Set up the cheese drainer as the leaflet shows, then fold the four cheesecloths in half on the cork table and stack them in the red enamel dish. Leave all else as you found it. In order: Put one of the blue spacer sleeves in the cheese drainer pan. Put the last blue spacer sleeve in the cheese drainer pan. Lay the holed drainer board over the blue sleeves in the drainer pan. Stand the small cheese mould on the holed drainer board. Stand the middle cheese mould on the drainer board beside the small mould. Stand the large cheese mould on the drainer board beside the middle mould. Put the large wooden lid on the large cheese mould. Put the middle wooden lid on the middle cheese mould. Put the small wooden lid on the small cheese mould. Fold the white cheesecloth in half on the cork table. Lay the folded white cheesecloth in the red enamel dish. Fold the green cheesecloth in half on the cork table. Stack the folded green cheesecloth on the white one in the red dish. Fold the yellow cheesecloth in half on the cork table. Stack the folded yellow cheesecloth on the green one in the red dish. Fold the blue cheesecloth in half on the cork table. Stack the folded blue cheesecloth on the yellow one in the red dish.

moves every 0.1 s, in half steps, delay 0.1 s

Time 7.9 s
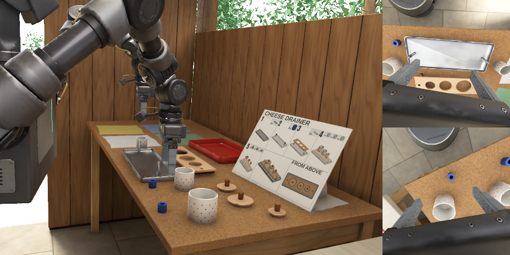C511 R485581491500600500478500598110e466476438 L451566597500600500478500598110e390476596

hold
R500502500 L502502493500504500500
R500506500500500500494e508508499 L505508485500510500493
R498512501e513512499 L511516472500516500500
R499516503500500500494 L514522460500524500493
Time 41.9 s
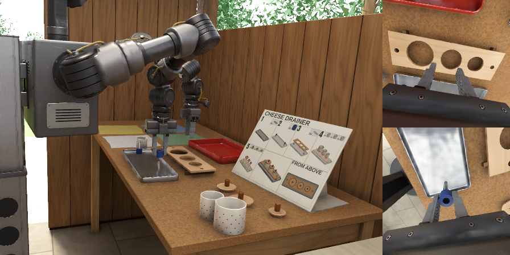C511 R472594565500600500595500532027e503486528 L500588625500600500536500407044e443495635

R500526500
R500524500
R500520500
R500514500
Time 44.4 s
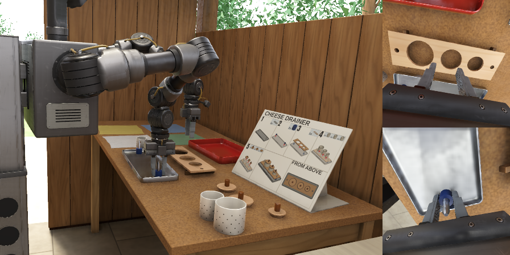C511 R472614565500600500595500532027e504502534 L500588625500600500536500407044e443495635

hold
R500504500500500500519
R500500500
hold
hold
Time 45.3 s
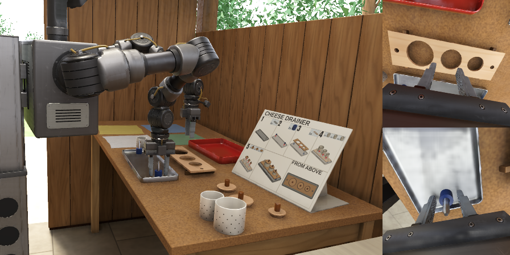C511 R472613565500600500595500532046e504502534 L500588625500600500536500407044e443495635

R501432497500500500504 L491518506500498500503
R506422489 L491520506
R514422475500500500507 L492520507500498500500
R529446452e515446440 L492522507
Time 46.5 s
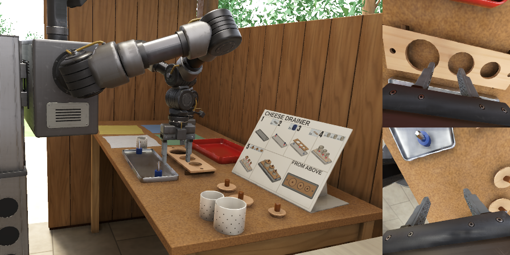C511 R490592536500600500594500534074e516486493 L495601629500600500539500408050e441503641

R551496418499498498505e507520386 L496526501
R550496418e502526383 L496526501
R548496421500498500506e494530386 L497524503
R550496420 L498526501
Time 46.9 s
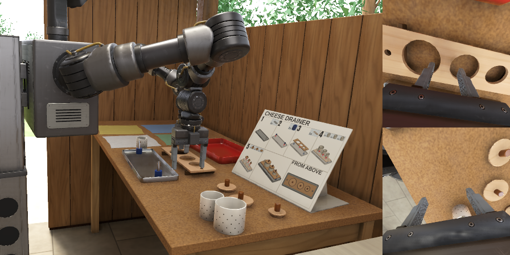C511 R501591519500600501594500535085e518491469 L494607630500600500539500408050e441507642

R551496418498498501506 L500526500
R550496418 L500526500
R548496421499500498504 L500524500
R542502432499500498500 L500522500
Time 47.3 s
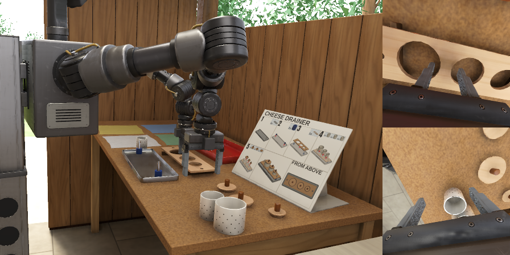C511 R511590502499600500593501536097e514495447 L494612630500600500539500408050e442511642

R535512446e481512452 L500518500
R520522469 L498514501e498518507
R506524489 L499512503e498520505
R500518500 Le498516505
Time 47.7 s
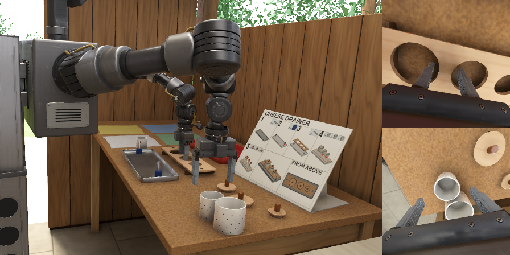C511 R518592491500600500593500536101e510498436 L494616629500600500539500408050e442514641

hold
hold
hold
hold
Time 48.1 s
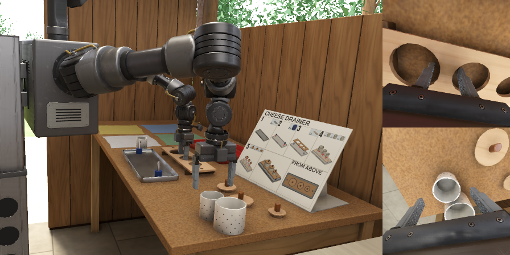C511 R518595491500600500593500536101e511499436 L494617630500600500539500408050e442516642

L500500500500500500460
L500500500500500500460
L500500500500500500460
L500500500500500500460
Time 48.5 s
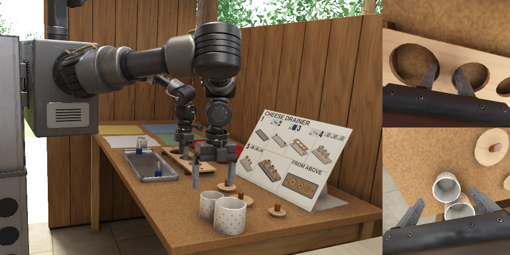C511 R518594491500600500593500536101e511499436 L494617630500600500539500408033e442516642

hold
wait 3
L499490498
L499478498
L500460500
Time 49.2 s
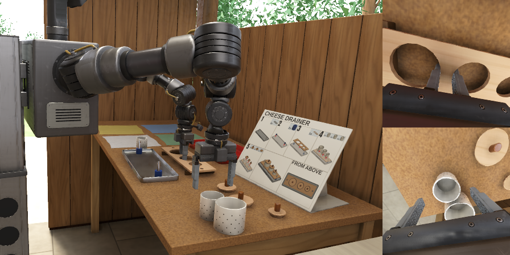C511 R518594491500600500593500536101e511499437 L494616630499600500539500408023e442516642

L498450501
L498438501
L497436497
L484440493
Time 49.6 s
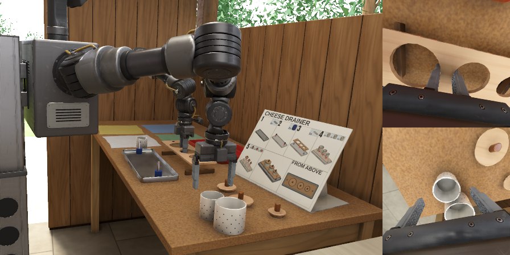C511 R518594491500600500593500536101e511499437 L494607630500600500539500408023e441509643

L469452486
L453470480
L443488475500502500500e474478527
L440496472
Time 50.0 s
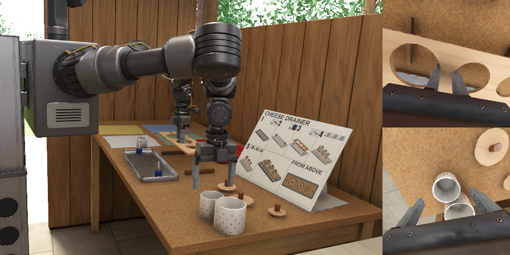C511 R518595491500600500593500536101e511499437 L489597627500600500539500408023e437502647

L440498472
L440498472498502501500
L440500472
L440500472
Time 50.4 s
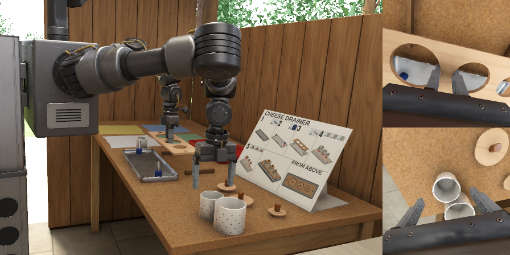C511 R518594491500600500593500536101e511499436 L476597622500600501538501408023e432500653

L437500471500502500500
L440498472
L440498472498502501500e488492509
L447500475498502501500
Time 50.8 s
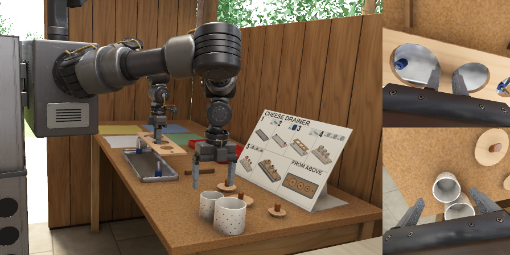C511 R518594491500600500593500536101e511499436 L464597616500600501537501407023e428499656

L456504481
L473510487
L484512493
L495508498
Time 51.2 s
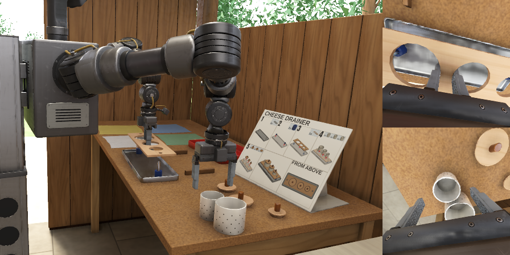C511 R518594491500600500593500536101e511499436 L455598612500600500536500407023e427499657

hold
L500500500
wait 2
L500502500
L500504500
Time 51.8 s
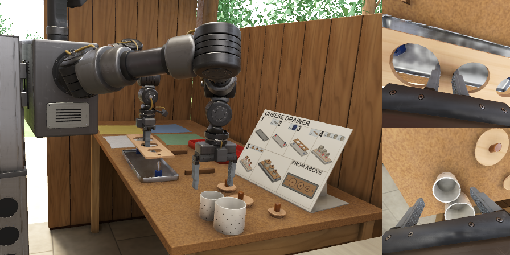C511 R518594491500600500593500536101e511499437 L454599612500600500536500407023e427500657

L500508500
L500510500
L497512499500502500500
L497512499
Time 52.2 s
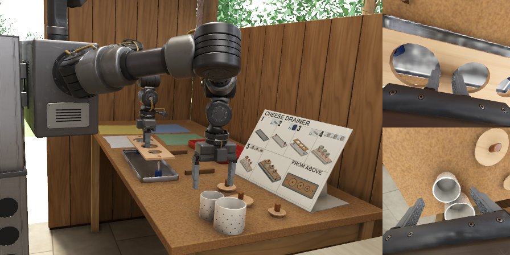C511 R518594491500600500593500536101e511499437 L454601612500600500536500407023e428502657

L500514500
L500514500
L500514500
L500514500
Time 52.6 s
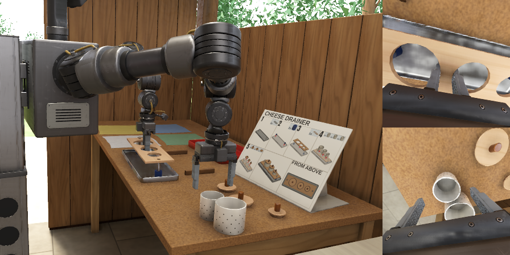C511 R518594491500600500593500536101e511499436 L454604612500600500535500407023e429504657

L500512500
L500508500
L500506500
L500504500
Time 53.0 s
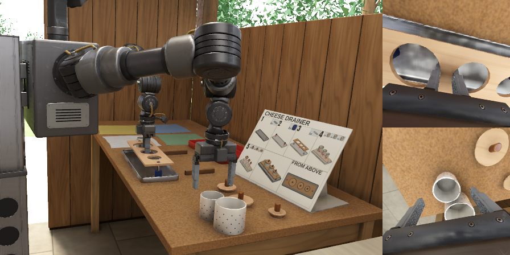C511 R518594491500600500593500536101e511499436 L454606612500600500535500406023e429506657

hold
hold
L498502501
L498504501
L500508500
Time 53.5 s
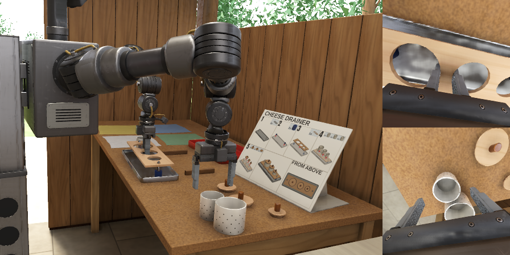C511 R518594491500600500593500536101e511499436 L454607612500600500535500406023e429507657

L500510500
L499512498
L499512498
L500512500
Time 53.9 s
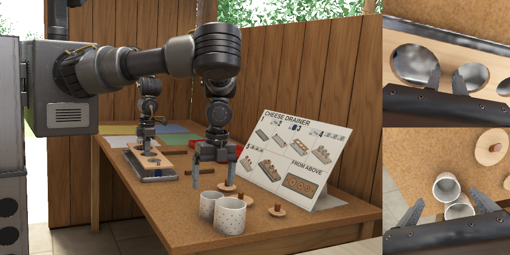C511 R518594491500600500593500536101e511499436 L454610612500600500536500407023e429509657

L500512500
L498512501
L500510500
L500506500
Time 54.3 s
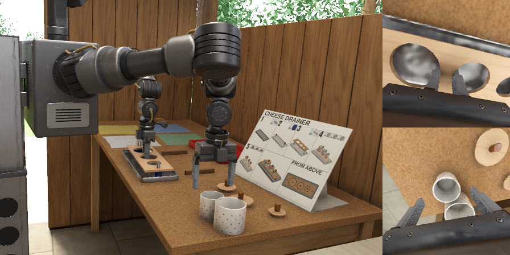C511 R518594491500600500593500536101e511499436 L454612612500600500535500406023e430511657

L500504500
hold
hold
L500504500500500500523
L500502500
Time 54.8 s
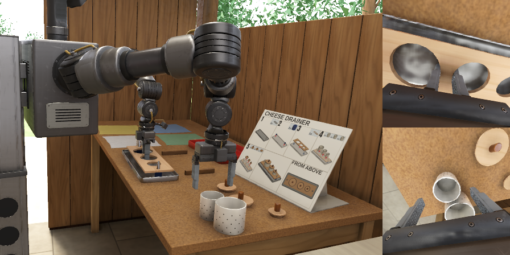C511 R518594491500600500593500536101e511499437 L454613612500600500535500406023e430512657

hold
hold
hold
L498498501
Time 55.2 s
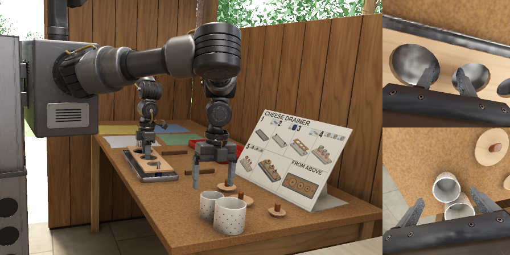C511 R518595491500600500593500536101e511499436 L454613612500600500535500406046e430512657

hold
hold
L500500500
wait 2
R500502500 L500486500
R500504500 L500470500
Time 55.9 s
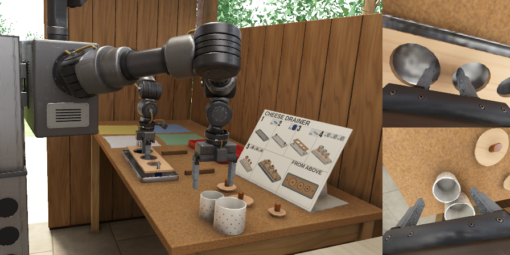C511 R518594491500600500593500536101e511499436 L454613612500600500535500406046e430512657

R500506500 L500452500
R500508500 L498440501500500500503e491446499
R500512500 L498428507500498500500
R500514500e503514501 L496426517500496500507
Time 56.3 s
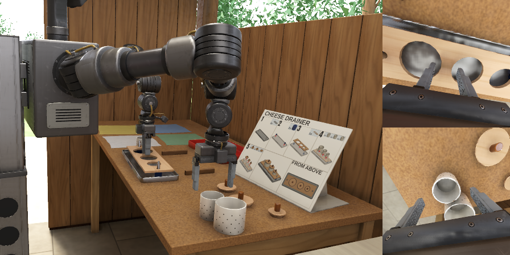C511 R519596491500600500593500536101e511500437 L454604612500600500536500407046e428505658

R498514501e502516499 L491448542500490500500
R498512501500500500497e502512499 L485474566500484500505
R498510501 L480492581501482502500
R501512502 L482500585498480501505
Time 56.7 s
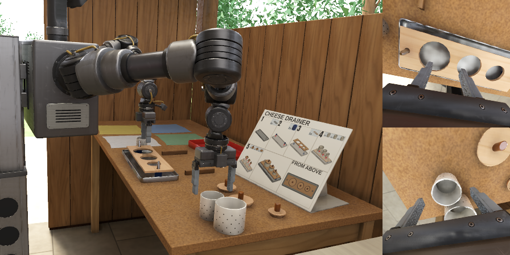C511 R518599491500600500593500536098e512503437 L453593619501600500542500409058e420496663

R500512500 L482502585500480500500
R500512500e503516501 L481500583500480500505
R499512498 L480498581500482500500
R499514498 L481498583500480500505
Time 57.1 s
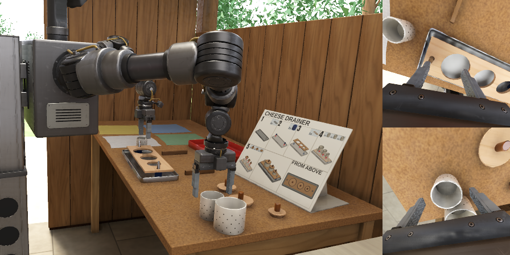C511 R518601491500600500593500536098e512504437 L449593637500600500554500416068e407497672

R500514500 L481500583502480499500e449500522
R501512502 L482500585503480501504
R500512500 L483500582500480500500
R500512500 L483504578500482500503
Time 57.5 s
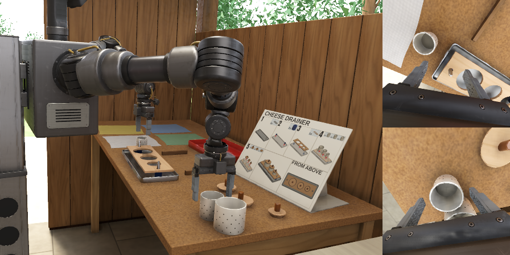C511 R519604491500600500593500536098e513507437 L445593654500600500565500424077e396497677

R500514500 L485526566500486500500
R500512500 L489550547500490500500
R500512500 L495562526
R500510500 L499556509502498499500
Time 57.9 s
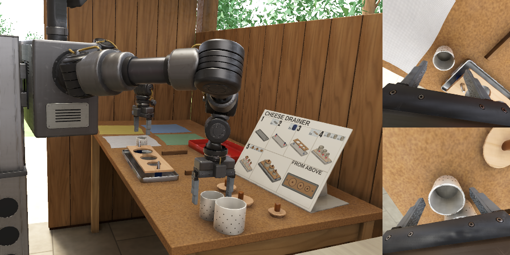C511 R518606491500600500593500536098e513508438 L442598667500600499573500431080e389502681

R500508500 L500544500
R499504498 L499532498e512512497
L499518498e506506500
Re499508496 Le504500499
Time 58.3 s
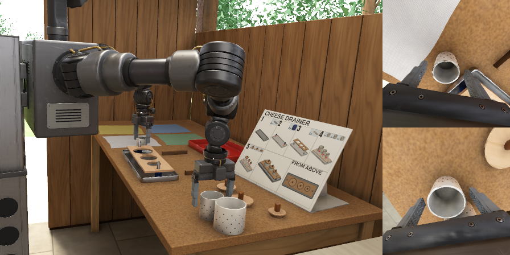C511 R519608491500600500593500536098e513509438 L442608668500600500573500432080e391507681

hold
hold
hold
hold
